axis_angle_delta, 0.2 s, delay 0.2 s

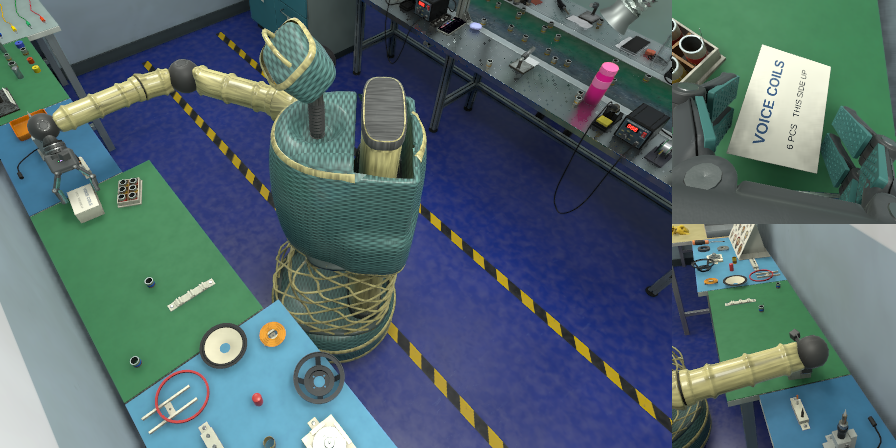R 831 49 850, -40 56 -73, 81 58 0, 90. Camera -46 938 1987, 3 -58 -81, -100 -5 1

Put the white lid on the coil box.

position: 0.0 0.0 0.1; rotation: -0.03 -0.99 -0.15 0.1; gripper: 6.8
